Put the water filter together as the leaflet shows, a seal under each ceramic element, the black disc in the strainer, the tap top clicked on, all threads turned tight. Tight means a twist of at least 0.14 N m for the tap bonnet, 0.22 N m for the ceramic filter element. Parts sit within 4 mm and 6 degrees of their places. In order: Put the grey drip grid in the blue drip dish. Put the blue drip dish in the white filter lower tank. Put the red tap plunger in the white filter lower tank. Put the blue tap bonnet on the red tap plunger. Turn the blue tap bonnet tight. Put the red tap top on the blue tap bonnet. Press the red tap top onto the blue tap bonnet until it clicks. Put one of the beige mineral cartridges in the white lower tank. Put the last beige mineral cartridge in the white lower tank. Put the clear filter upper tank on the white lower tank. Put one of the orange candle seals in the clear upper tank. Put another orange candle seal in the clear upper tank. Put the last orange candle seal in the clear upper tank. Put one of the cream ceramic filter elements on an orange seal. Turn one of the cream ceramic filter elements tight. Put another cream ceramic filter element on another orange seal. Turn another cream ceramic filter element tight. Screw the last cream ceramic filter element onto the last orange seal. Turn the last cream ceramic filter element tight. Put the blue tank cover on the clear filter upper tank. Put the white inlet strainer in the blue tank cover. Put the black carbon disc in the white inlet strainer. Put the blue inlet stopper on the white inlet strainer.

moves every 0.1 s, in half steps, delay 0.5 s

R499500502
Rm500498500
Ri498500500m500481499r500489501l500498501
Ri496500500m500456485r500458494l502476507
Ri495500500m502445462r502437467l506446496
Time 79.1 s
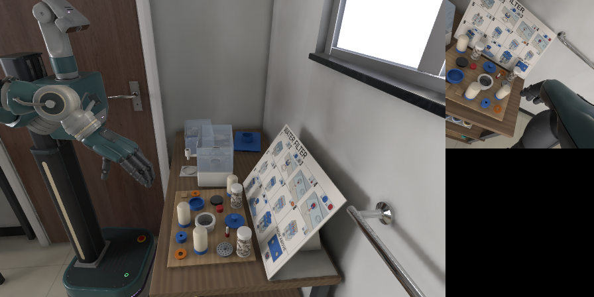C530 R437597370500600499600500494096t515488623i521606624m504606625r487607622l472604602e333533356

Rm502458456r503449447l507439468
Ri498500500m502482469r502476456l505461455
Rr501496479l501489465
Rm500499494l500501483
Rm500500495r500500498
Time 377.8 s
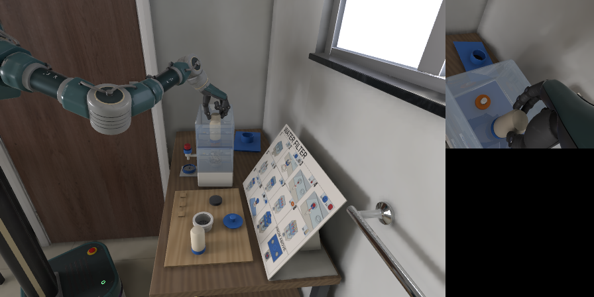C530 R489596471500600500597500524034t515522624i524571625m506572625r490540561l479539555e426561395

R496498501498466499500t500499500i500501500m500501500r500499501l500499501
R496498499499422502500t500499500i500501500m500501500
R496498499499394502500t499498500i500502500m500502500e501492402
R496500499500382500500t499498500i500502500m500503500
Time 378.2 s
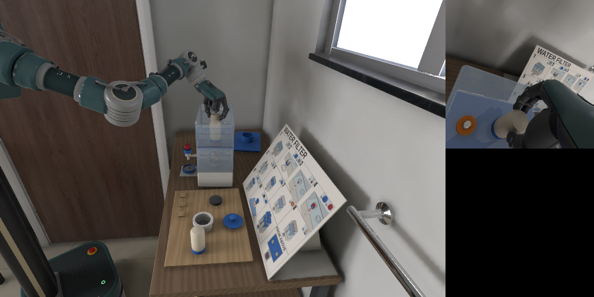C530 R490596472501600500587499451034t514522624i524570625m506572625r490541557l479540552e426562413

R494500500500382500500t499498500i500502500
R495498503502390501500t500498500r500500501l501500501
R498496501502398501500i500501500r500500502l501500502e500476463
R496498501502404501500
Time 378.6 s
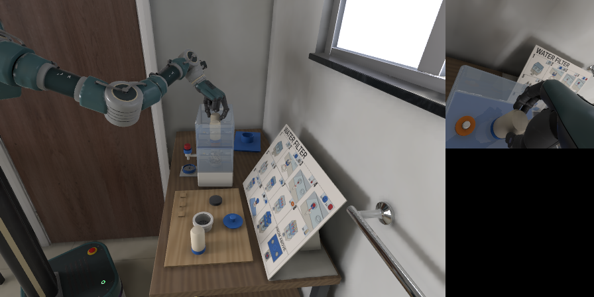C530 R490596472500600499600500491038t515520624i524572625m506573625r490540558l478539553e426562401

R496498499502406501500i500501500r500500503l500499502
R498498499504416501500t500506500i500496500m500495500r500500506l500500505
R498496501502432501500
Ri500496500m500495500
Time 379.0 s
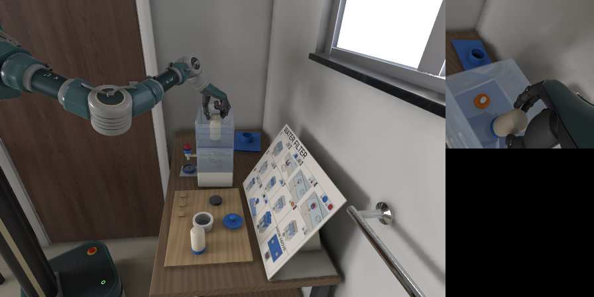C530 R489596471500600498581501559042t515518625i524574625m506576625r490540559l479539553e426558388

R496498501500508500500t500503499i499500500m500499499
R496498499500548500500t500508498i500498500m500498499r500501498l500500498
R496498499500574500500t501513497i500496499m500496498r500500497
R496498501500588500500i500495499l501500497
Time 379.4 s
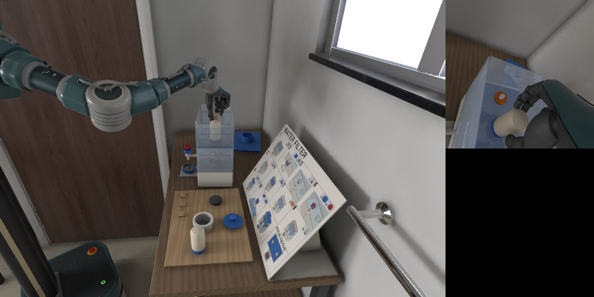C530 R489597471500600499530501595038t515520625i524573625m506573626r491540564l479539558e427557392

R497498503501592498500t502512498i499493499m500492498r500500497l501501497
R497498503501596498500r500500497
R498498501500604500500t503512498l500500498
R498498501500614500500m499493498r499500497l500500498
